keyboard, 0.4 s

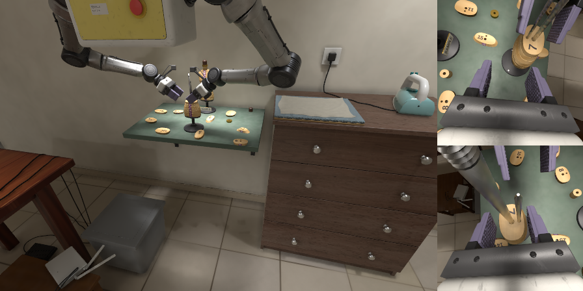R -144 348 1057, -76 61 20, 23 -3 97, 53. L -223 350 1113, 77 62 -15, -18 0 -98, 58. Base. Camera 1340, -1 51 86, 100 3 0

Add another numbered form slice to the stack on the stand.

R> d29 r12 s6 k2 e1 j1 L> a9 f17 w31 q1 l1
